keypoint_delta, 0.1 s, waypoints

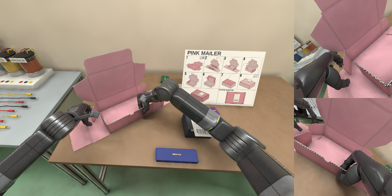R -29 498 430, -18 98 -10, -60 -2 80, 0, tips 18 27 123, 21 39 121, 5 38 120, -10 43 56, -22 42 51. L -277 488 373, 5 96 27, 31 24 -92, 47, tips 15 -16 125, 24 -78 126, 6 -78 126, -10 -40 66, -21 -39 60. Base. Head 0 42. Camera 544, 0 69 72, 100 0 0

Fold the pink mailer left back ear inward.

R499516499502500501503500502t501536485i496490494m499491494r500500501l500500500 L542499514497501487495503497t500500500i500500500m500500500r500500500l500499499 B500500500 E504498
